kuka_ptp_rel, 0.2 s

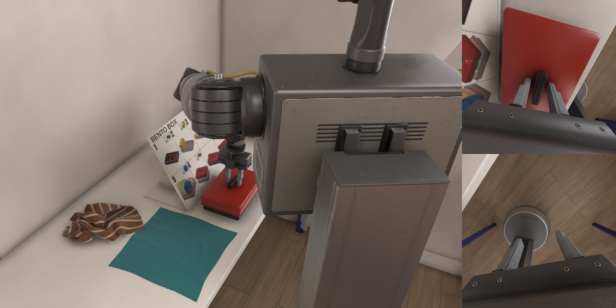R joints 69 3 -121 106 -65 -29 -16, 315 -59 91, 0 0 -100, 48 -88 0, 66. L joints 74 11 -119 60 -56 1 -66, 559 172 80, -2 1 -100, -50 -87 0, 34. Torso joints 935. Base. Camera -643 302 977, 84 -8 -54, -8 -100 2

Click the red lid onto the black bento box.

R: PTP_REL {A1 -0.01, A2 0.03, A3 -0.01, A4 0.05, A5 0.01, A6 -0.05, A7 0.02}
L: PTP_REL {A1 0.01, A2 0.00, A3 0.01, A4 0.07, A5 -0.02, A6 -0.05, A7 0.05}
L: GRIP(40.2)
